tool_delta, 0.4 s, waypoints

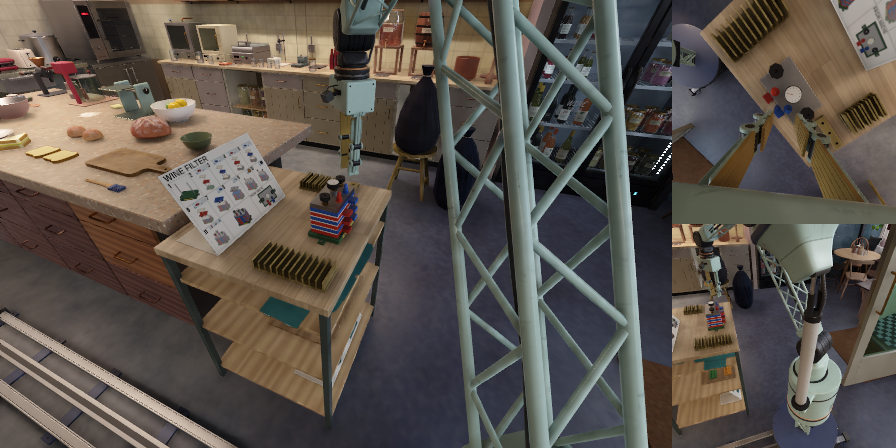R 41 378 812, 0 100 1, -38 -1 92, 43. Base. Head -16 37. Camera 1465, 0 60 80, 100 0 0

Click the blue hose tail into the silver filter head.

R465430471501501500527 B500500500 E501500
